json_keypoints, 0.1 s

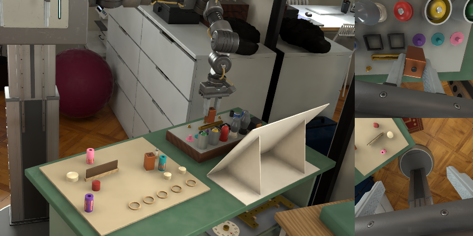R 383 -53 509, 0 0 -100, 0 -100 0, 110. L 290 631 134, -1 -1 -100, 8 -100 0, 29. Base. Camera 1734 -133 925, -82 36 -46, 34 93 12
{"right": {"points": [382.9, -53.3, 628.7, 382.8, 11.8, 508.8, 382.8, -118.2, 508.7]}, "left": {"points": [291.2, 631.5, 254.2, 292.2, 606.3, 134.3, 288.3, 655.5, 134.1]}, "base": [0.0, 0.0, 0.000]}

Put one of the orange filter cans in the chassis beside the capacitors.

{"right": {"points": [382.9, -53.2, 628.7, 382.9, 11.9, 508.7, 382.9, -118.1, 508.7]}, "left": {"points": [279.4, 679.3, 253.7, 281.3, 670.0, 133.7, 276.4, 689.4, 133.8]}}
